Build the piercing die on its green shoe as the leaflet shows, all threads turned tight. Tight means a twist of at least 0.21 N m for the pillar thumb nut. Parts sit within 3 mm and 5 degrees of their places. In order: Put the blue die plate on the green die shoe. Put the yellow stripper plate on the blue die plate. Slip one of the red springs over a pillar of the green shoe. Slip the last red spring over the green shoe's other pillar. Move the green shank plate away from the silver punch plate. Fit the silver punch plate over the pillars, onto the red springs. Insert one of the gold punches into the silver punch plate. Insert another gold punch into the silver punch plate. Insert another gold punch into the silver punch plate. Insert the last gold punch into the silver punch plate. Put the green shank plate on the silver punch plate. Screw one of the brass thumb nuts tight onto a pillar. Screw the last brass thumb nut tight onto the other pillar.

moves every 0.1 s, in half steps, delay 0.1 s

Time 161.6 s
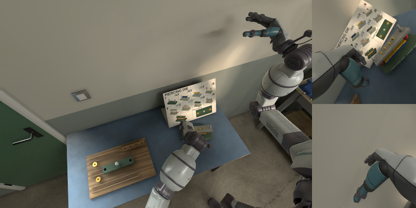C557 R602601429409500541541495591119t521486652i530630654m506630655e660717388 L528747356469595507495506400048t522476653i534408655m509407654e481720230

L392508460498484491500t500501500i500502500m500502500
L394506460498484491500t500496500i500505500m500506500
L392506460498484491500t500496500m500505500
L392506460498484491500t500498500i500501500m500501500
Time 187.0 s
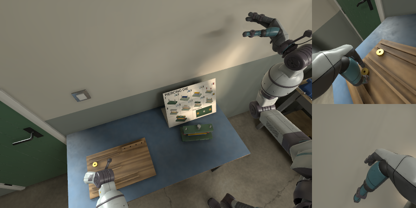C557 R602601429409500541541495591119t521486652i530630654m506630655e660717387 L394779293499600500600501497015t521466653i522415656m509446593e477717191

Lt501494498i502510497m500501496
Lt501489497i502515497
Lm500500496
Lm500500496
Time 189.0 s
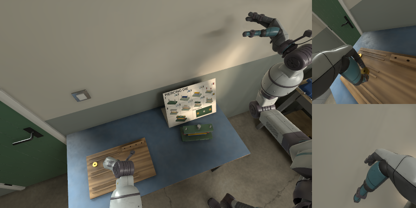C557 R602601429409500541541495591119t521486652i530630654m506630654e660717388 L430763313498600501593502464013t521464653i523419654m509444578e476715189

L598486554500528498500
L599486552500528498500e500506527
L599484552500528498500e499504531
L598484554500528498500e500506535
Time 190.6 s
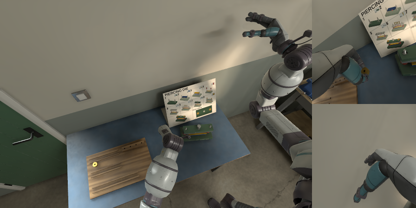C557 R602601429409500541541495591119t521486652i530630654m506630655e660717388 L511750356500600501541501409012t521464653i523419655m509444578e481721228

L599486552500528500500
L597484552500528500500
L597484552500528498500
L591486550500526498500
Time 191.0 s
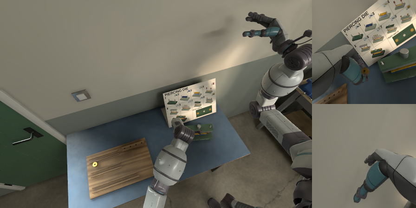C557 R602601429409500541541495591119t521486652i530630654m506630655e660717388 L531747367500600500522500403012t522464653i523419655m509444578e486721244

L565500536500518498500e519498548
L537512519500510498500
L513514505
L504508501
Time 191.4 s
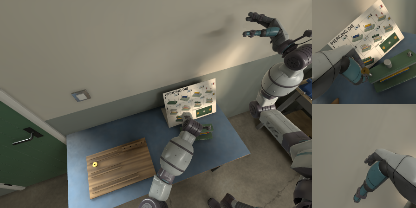C557 R602602430409500541541495591119t521486652i530630654m506630655e660717387 L543748373500600500511500401012t522464653i523419655m509444578e489722251

L500502500502500500500
hold
hold
L501504496
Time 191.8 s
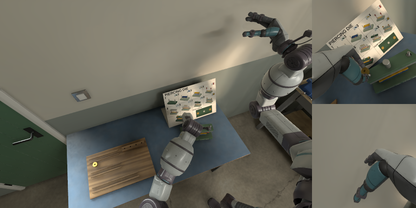C557 R602601429409500541541495591119t521486652i530630654m506630655e660717387 L543748373500600501511501401012t522464653i523419655m509444578e489722250

L500510492
L500514492
L499514496500500498500
L500514500
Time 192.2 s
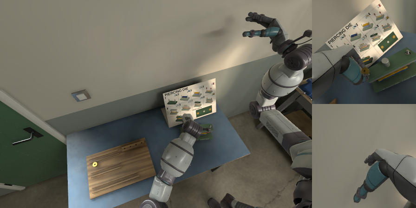C557 R602601429409500541541495591119t521486652i530630654m506630655e660717387 L543750372500600501511501401012t522464653i523419655m509444578e489723249

L500516500
L502514500
L502512500
L500508500
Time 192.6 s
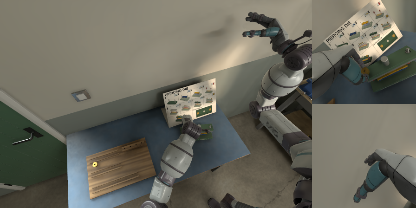C557 R602601429409500541541495591119t521486652i530630654m506630655e660717388 L543753372501600501511501401012t522464653i523419655m509444578e490725248

hold
hold
hold
L500502500500524502500t502491497
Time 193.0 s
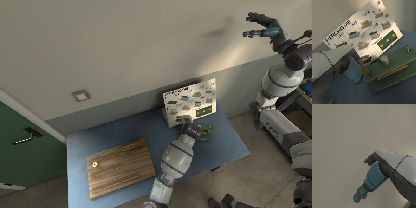C557 R602601429409500541541495591119t521486652i530630654m506630655e660717387 L543754372501600501511501401012t522464653i523419655m509444578e490725248

L502500500500550502500
L500500502500572502500t502492498i501509498
L500500502498578500500
L500498502498576500500
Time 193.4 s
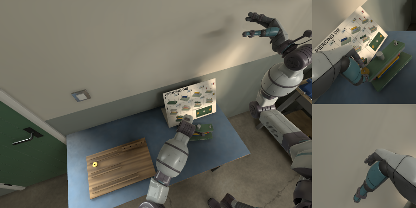C557 R601601429409500541541495591119t521486652i530630654m506630655e660717387 L543754372499600500468500405013t523464653i523419655m509444578e486719247

L501498502500564498500t501494499i501507499
L501498504500540498500t500498499i500502499
L497498505t500499500i500499500
L485498513498496500500t500500499
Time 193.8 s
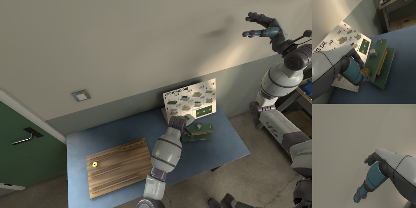C557 R602601429409500541541495591119t521486652i530630654m506630655e660717387 L543754373500600500440500420015t523467653i523419655m509444578e486716250

L471498518500488500500i500498500e495490503
L470498507500484500500t499500500i500498500
L479500485500484500500t499502500i499496500m500501502
L503502470500484500500m500501507
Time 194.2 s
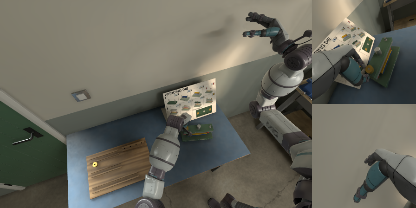C557 R602602430409500541541495591119t521486652i530630654m506630655e660717388 L538754374500600500448500415016t523467653i523416655m509444579e484715248

L526500467500484500500t499502500
L545500468500484500500m500500507
L554502472500484500500i501505499m500501507
L544502506500486502500i501509499
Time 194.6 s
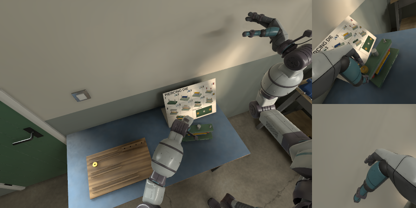C557 R602602430409500541541495591119t521486652i530630654m506630654e660717388 L545754368500600500459500409021t522469653i522409655m509445588e484718244

L525500543500486500500i501509499m500500502
L496498552500484500500i500502500m500500502
L472502539500484500500
L450502529500484500500i500498500
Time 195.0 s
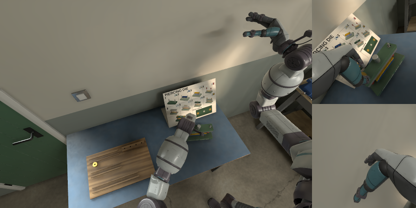C557 R602601429409500541541495591119t521486652i530630654m506630655e660717388 L547753376500600500469500405024t528475654i523416655m509446591e487718251

L440504521502486500500t492493499
L451506490502486500500t490487499e485496470
L482506457502486500500t494487499
L512500449500484500500t499497500
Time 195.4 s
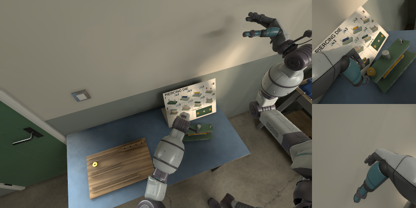C557 R601602430409500541541495591119t521486652i530630654m506630655e660717388 L538754374500600500479500402017t520467653i523415655m509446592e485718246

L537498464500484500500t501501500m500499501
L554496480500484502500t502503500
L562502492500486502500i501505499
L540502522500486500500i501510499
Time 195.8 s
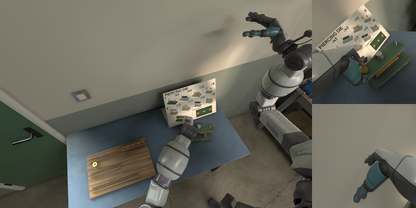C557 R602601429409500541541495591119t521486652i530630654m506630655e660717388 L547754369500600501491501400021t521468653i522410655m509445593e487722246

L507500549500486500500i501508499
L476498548500484500500i500502500
L461502528500484500500i500499500
L444502511500484500500
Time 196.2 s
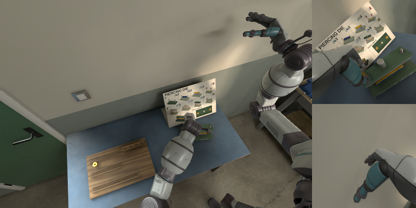C557 R602601429409500541541495591119t521486652i530630654m506630655e660717388 L546753376501600500502500400024t528475654i523416654m509445593e490722252

L436504501500486502500t493493499e486490480
L456504477501486502500t490488498e484498465
L495504453502486500500t494487498e489510460
L529504456500484500500t499496499e501520480
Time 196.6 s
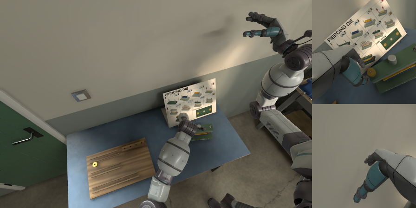C557 R601602430409500541541495591119t521486652i530630654m506630655e660717387 L538754372500600500512500401018t520468653i523415654m509445593e488723246

L544498478500484500500t502501500
L558498499500486500500
L561502511500486500500t502502501
L533502533498486501500i501509500
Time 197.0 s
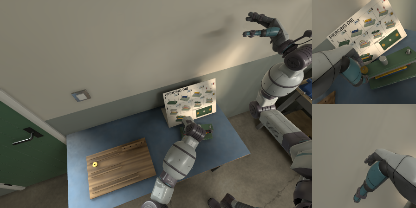C557 R602601429409500541541495591119t521486652i530630654m506630655e660717388 L548754370501600501523501403021t521469653i522411655m509445593e492726250

L492500550498484501500i501507500
L462498538500484500500i500501500
L454502512500484500500e493492496
L443502490500484500500
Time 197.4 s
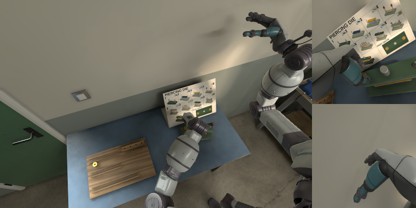C557 R602601429409500541541495591119t521486652i530630654m506630655e660717387 L545753377501600500534500406023t528474654i523416655m509445593e495726256

L434502484501486502500t493495499
L449506490502492500500t490489498
L476504498t493486498
Lt498494499
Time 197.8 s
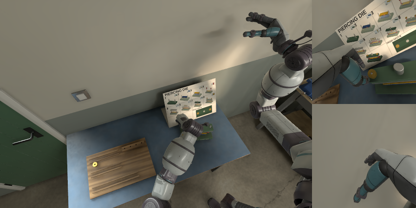C557 R601601429409500541541495591119t521486652i530630654m506630655e660717387 L535754375501600501540500408018t519468653i523415655m509445593e492726251

L502498500500500502500t502500500
Lt503503501
L503500495
L516502475
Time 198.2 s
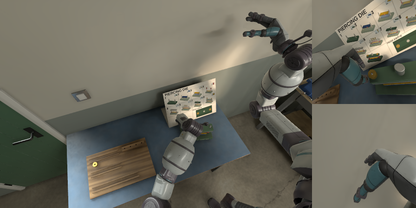C557 R602601429409500541541495591119t521486652i530630654m506630655e660717388 L536753375500600500540500408018t521469653i523415655m509445593e492725252

L533502458
L543500467
L545500492
L553500513e520502536
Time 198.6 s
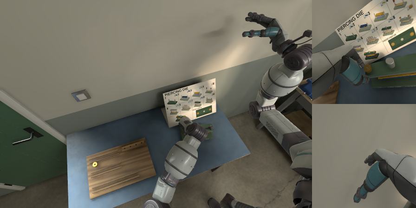C557 R601601429409500541541495591119t521486652i530630654m506630655e660717388 L542753369500600501541501409022t521469654i522410655m509445593e493728250

L558502522e524502545
L527502535i501508499e517496539
L485500546i501507499e508490529
L457498533i500501500e494486507
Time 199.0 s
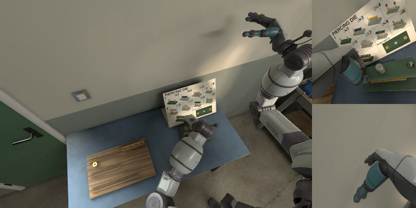C557 R602601429409500541541495591119t521486652i530630654m506630655e660717388 L548754376500600500540500409019t521470654i523416655m509445593e496727258

L453500507e487490485
L445502489t498498499e479494466
L439502479i500499500e473494459
L468504463t491489498e477502458
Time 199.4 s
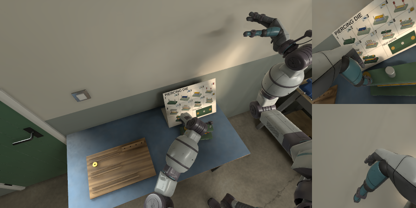C557 R603601429409500541541495591119t521486652i530630654m506630655e660717387 L539753375500600500540500409028t525479654i523415655m509445593e493725253

L507504454t493486498
L538502470t499495499
L547500493t501500500
L557500512
